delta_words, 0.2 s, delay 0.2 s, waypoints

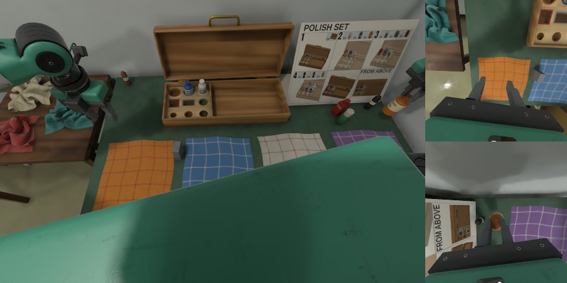R 677 482 431, 25 97 6, 22 0 -97, 20. L -311 427 306, -1 100 0, 100 1 -8, 48. Base. Head -15 62. Camera 1408, 0 88 47, 100 0 0

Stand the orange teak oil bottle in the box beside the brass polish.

R left 40 up 63 away 6 cw 1 close 20 L left 1 tipaway 0 E500499
